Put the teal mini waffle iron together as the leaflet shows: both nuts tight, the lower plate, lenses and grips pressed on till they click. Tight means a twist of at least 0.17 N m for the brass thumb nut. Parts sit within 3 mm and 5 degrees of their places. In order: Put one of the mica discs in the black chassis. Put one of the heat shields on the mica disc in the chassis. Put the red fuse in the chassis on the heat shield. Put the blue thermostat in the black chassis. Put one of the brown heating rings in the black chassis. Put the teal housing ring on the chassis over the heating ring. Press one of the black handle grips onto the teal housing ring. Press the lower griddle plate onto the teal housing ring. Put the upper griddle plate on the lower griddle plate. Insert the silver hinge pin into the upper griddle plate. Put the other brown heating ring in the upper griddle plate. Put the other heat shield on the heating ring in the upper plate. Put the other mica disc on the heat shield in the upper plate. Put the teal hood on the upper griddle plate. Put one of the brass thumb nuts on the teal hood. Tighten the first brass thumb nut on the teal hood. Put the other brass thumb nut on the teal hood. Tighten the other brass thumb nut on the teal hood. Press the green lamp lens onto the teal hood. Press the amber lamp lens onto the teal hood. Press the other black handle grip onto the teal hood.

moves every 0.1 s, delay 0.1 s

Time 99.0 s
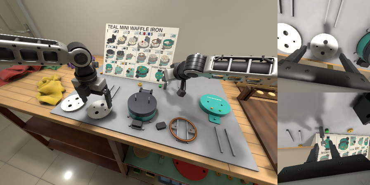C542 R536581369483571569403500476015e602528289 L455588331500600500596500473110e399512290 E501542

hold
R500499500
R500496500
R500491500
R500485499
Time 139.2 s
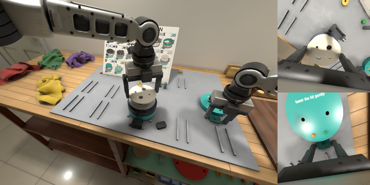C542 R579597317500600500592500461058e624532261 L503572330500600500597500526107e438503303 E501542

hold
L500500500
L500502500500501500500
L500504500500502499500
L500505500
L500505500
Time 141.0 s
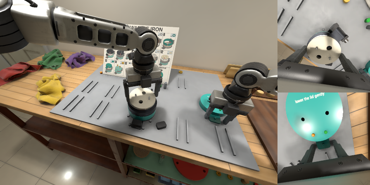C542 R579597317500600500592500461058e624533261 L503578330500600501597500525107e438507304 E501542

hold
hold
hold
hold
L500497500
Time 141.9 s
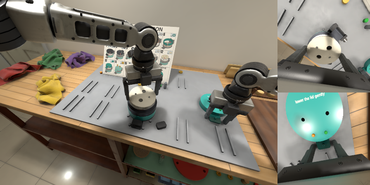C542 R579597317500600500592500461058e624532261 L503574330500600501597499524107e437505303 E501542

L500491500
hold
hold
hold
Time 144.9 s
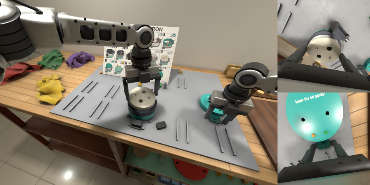C542 R579597317500600500592500461058e624532261 L503575330504599487597500525107e438510305 E501542

L500488500
L500491500
hold
hold
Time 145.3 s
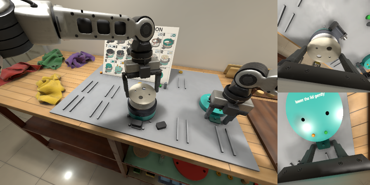C542 R579597317500600500592500461058e624532261 L503571330504599487597500525107e438509305 E501542

L500500500
hold
L500500500499500500500
L500501500495500498500
L500502500492500497500
L500504500491500497500
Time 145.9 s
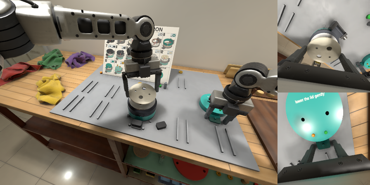C542 R579597317500600500592500461058e624533261 L503572330505599484597499525107e438510305 E501542

L501505500493500498500
L501505500
L500505500
L500506500
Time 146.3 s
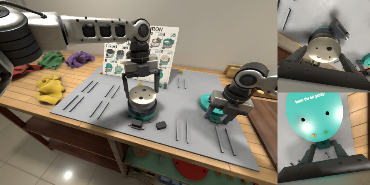C542 R579597317500600500592500461058e624532261 L504574330508596474597499525107e438514306 E501542

L500506500e501499500
L500507500
L500506500
L500506500
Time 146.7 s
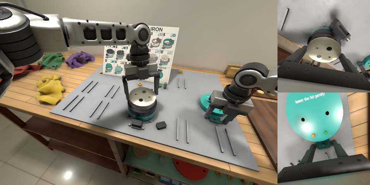C542 R579597317500600500592500461058e624533261 L504576330508596475597499525107e439515306 E501542

L500505500
L500505500
L500506500
L500506501
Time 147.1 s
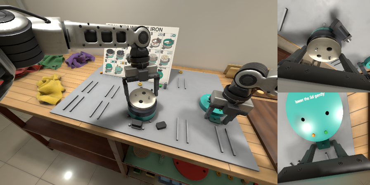C542 R579597317500600500592500461058e624533261 L504578330507596475597499525107e439515307 E501542

L500500501
hold
hold
L500500500
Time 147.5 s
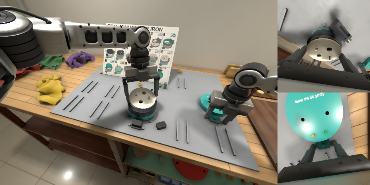C542 R579597317500600500592500461058e624533261 L504578330508596474597499525107e439515306 E501542

hold
hold
L500497500
L500493500
L500489500
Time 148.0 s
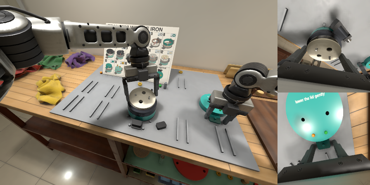C542 R579597317500600500592500461058e624533261 L504577330508596475597499525107e439515306 E501542

L500487500
L500488500
L500491500
L500495500
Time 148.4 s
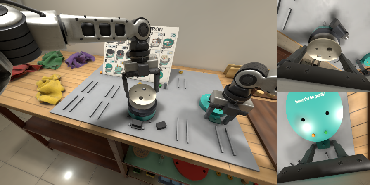C542 R579597317500600500592500461058e624533261 L504572330508596475597499525107e438513306 E501542

hold
hold
hold
L500501500498500499500
L500502500494500498500
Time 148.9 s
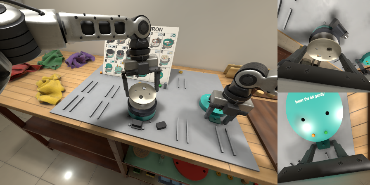C542 R579597317500600500592500461058e624533261 L503571330508596474597499525107e438513306 E501542

L500503500492501497500
L500504500492501497500
L500504499493500498500
L500504500
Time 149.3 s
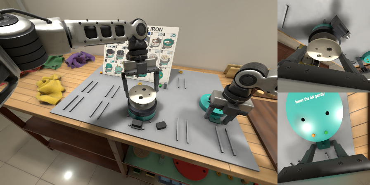C542 R579597317500600500592500461058e624533261 L503573330511593464597498524107e439517307 E501542

L500505500
L500505500
L500505500e500500500
L500505500e500500500
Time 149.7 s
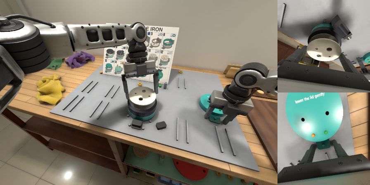C542 R579597317500600500592500461058e624533261 L503575330512592462597498525107e440519307 E501542

L500505500
L500506500
L500506500
L500505500
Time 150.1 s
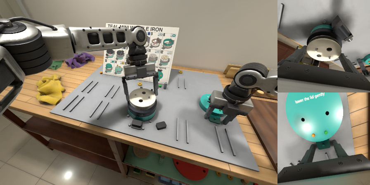C542 R579597317500600500592500461058e624533261 L504577330512592462597498525107e440520307 E501542

L500505500
L500506500
L500500500
hold
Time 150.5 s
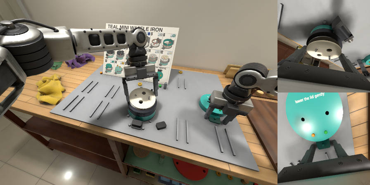C542 R579597317500600500592500461058e624533261 L504578330511592462597498525107e440520308 E501542

hold
hold
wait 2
L500497500
L500493500
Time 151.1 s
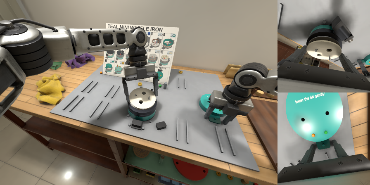C542 R579597317500600500592500461058e624533261 L504578330512592462597498525107e440520307 E501542

L500489500
L500487500
L500488500
L500491500
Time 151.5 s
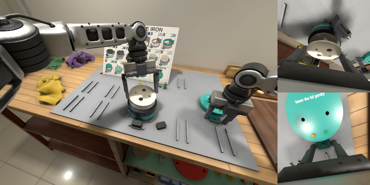C542 R579597317500600500592500461058e624533261 L504573330512592462597498524107e440518307 E501542

hold
hold
hold
L500500500498500499500
L500501500495500498500
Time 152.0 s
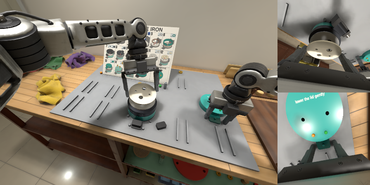C542 R579597317500600500592500461058e624533261 L504572330512592462597498525107e440518307 E501542

L500502501493500497500
L500503500491500496500
L500504500493500497500
L500505500
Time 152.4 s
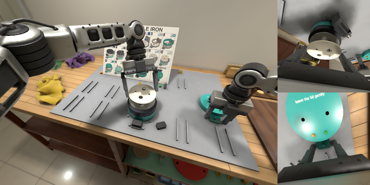C542 R579597317500600500592500461058e624533261 L503573330516586452597496525107e442523308 E501542

L500505500
L500505500
L500505500
L500506501
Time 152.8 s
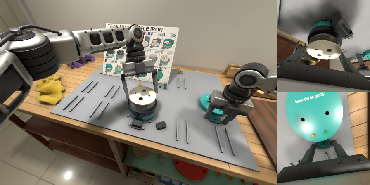C542 R579597317500600500592500461058e624533261 L503575330516586451597496525107e442524308 E501542

L500506501
L500505500
L500505500e500499500
L500505500e501498500
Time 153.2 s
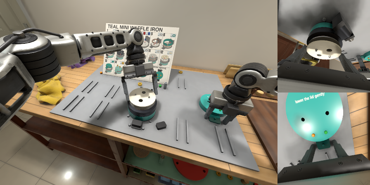C542 R579597317500600500592500461058e624533261 L504577330516586451597496525107e442525308 E501542

L500505500
L500506501
L500506501
L500500501
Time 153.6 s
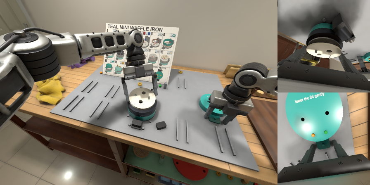C542 R579597317500600500592500461058e624533261 L503578330516586451597496525107e443524308 E501542

hold
hold
hold
hold
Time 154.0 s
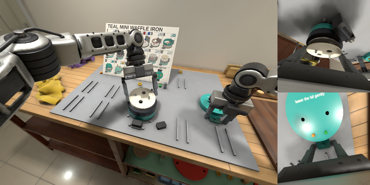C542 R579597317500600500592500461058e624533261 L504578330516586451597496525107e442524308 E501542

hold
L500500501500499500510
hold
hold
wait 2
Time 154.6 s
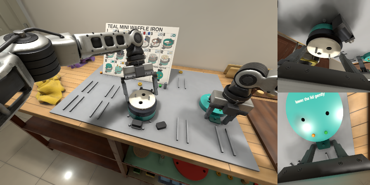C542 R579597317500600500592500461058e624533261 L503578330517586451597496526110e442524308 E501542

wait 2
R500500500500500500460
R500500500500500500460
R500500500500500500460
hold
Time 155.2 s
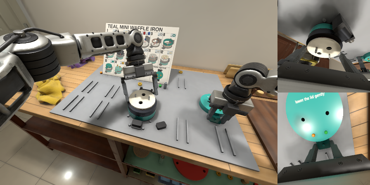C542 R579597317500600500592500461041e624533261 L503578330517586451597496526110e442524308 E501542

R500499500 L499498500
R500495500 L499495501
R498490500 L499491505501497502500
R494484500 L499488509501493504500
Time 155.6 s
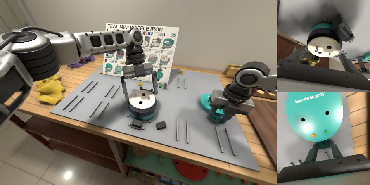C542 R579595317500600500592500461041e624532261 L503576331516586452596497527110e442523308 E501542

R488478499 L499487513502487507500
R482473499500499500500 L499488519504479510500
R477470498 L499491523505473512500
R472468498500499500500 L499495525505469512500e507486498
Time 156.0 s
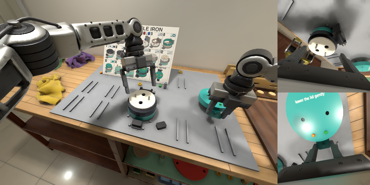C542 R573586316500600500593500462041e623530263 L503571338517590459587506549110e444520307 E501542

R468468498500498500500 L499497526506466512500
R465470497 L499498527506465511500
R461473497500499500500e483485525 L499500526506464509500
R459478497500498500500 L499501527506464507500
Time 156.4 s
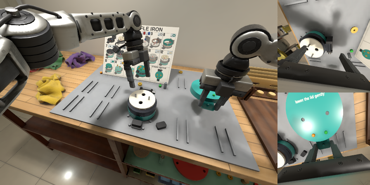C542 R557571315500600500593500464041e616524275 L502570350518596478544512589110e447515306 E501542

R457484497 L499501526505464506500
R455491497500498500500 L499503527505464504500
R453496496 L500508527506463503500e504499499
R452499496501498500500 L499514527506463501500e504500500
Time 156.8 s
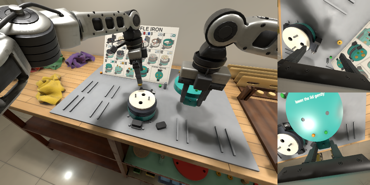C542 R537566313501600500594499466041e604520287 L502572362518598496491506599110e449514306 E501542

R452501496501498500500 L499519526505464499500e504505501
R453502497500498501500 L499525525505465498500e504510502
R455502497500498501500 L499527522504469497500e504512502
R458503497 L500524517504476497500
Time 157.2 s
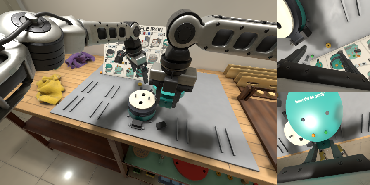C542 R517567312501600500595499469041e587519298 L502582373518598512443500582110e451518307 E501542

R461505497500499500500e466496513 L500518512503484497500
R465506497500498500500 L500512507501491498500
R471506497 L500507504501496499500
R478506498
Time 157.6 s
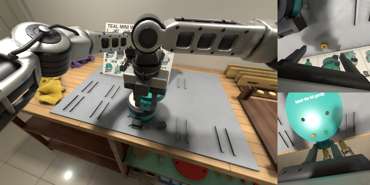C542 R502569310501600500596499471041e573518303 L502587376519597518430500572110e452521307 E501542

R485506499
R491505500
R496504500501499500500
hold
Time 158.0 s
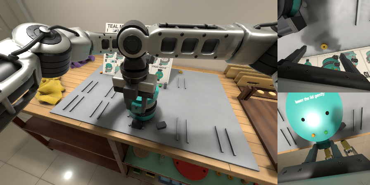C542 R497571310501600500596499471041e569519304 L502587376519596519430500572110e452521307 E501542

hold
hold
R501500500 L500501500500500500460
R501502500500501500500 L500502500499500501460
R501504500 L500503500499500501460
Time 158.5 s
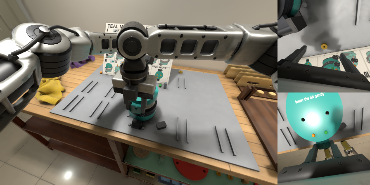C542 R497572310501600500596499472041e569519304 L502588376519596518430500572087e453522307 E501542

R501505500 L501503499500500500469
R500505500500500501500 L500503500
R500504500 L499504500
R500504500500500500500 L500506500
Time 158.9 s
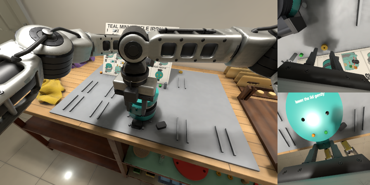C542 R498574310500600500596500471041e570521304 L502589376518597518430500572040e453523307 E501542

R500505500 L500506500
R499505500 L501506500
R500504500 L501506500
R500504500 L500506500
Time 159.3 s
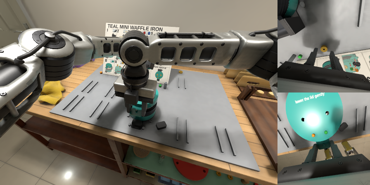C542 R498576310500600500596500471041e569522304 L502592376518597518430500572040e453524307 E501542

R500505500 L500505501
R500505500 L500505501
R500505500 L501505500
R500505500 L500505500
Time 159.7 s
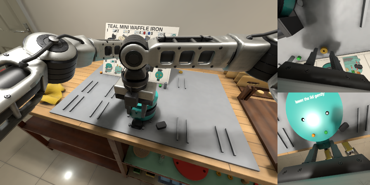C542 R498578310500600500596500471041e569523304 L502594376518597518430500572040e453526307 E501542

R500505500 L500504500
R500505500
R500505500 L501501500
R500504500 L500502501
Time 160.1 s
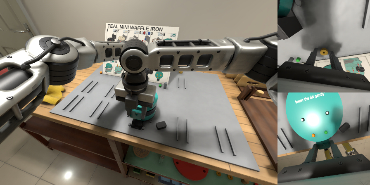C542 R498581310500600500596500471041e569524304 L502595376518597518430500572040e454527307 E501542

R500503500
L500500500
hold
hold
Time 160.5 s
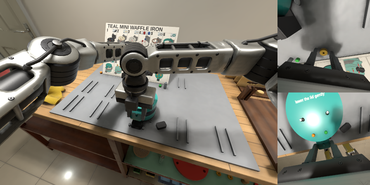C542 R498582310500600500596500471041e569525304 L502596377518597518430500572040e454527307 E501542

R500500500500500500513 L500500500500500500480
hold
hold
hold
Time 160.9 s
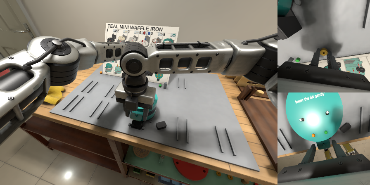C542 R498582310500600500596500471054e569525304 L502596377518597518430500572024e454527307 E501542

hold
R501497500 L500497500
R501493501 L500494500
R506486503503499500500 L499487496
R514479507506498500500 L498480490
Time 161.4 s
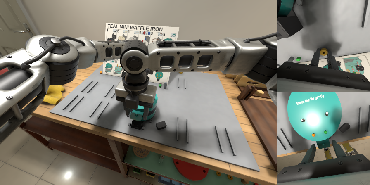C542 R499579311500600502596500472054e570523304 L502593376518597518431500572024e453525307 E501542

R525474513510497500500e524480491 L497473481e479466498
R534472520514496499500 L497469471e474459494
R540475528517495498500 L495468462e470456489
R543480537518495498500 L494468456e471457485
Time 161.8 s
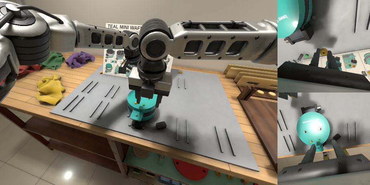C542 R512568319501598521597504478054e583515299 L501581365518597519430499572024e442508305 E501542

R543487545518495498500 L494470453
R541493550517495498500 L494472453
R538497554516496498500 L494475455
R537499555515497497500 L494479457e483473480
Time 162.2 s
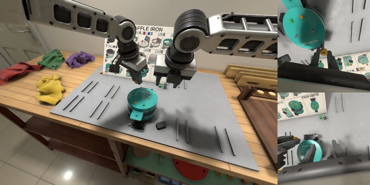C542 R528564337501591542599506486054e595516293 L498570347519596519430499572024e433496299 E501542

R535502554514497497500 L495486464e488479483
R534505553513497498500 L496493473e492487488
R531510551511497498500 L498499484
R528515548509498498500 L499502493
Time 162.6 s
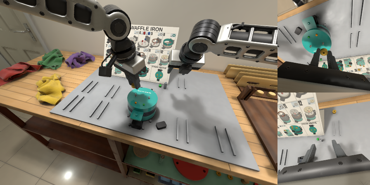C542 R543565360502580559599505491054e602520288 L496564333518597518430500572024e427487291 E501542

R527518546509498498500e501513501 L500503497
R526520546508498499500e498513503
R525520545508498499500e494512506
R525521545508499499500
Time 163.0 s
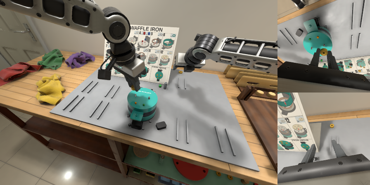C542 R556573382502572570600502495054e602527289 L496565332518597518430500572024e426486291 E501542

R524520544508499499500
R523521543507499499500
R519520537506499499500
R514518529505499499500
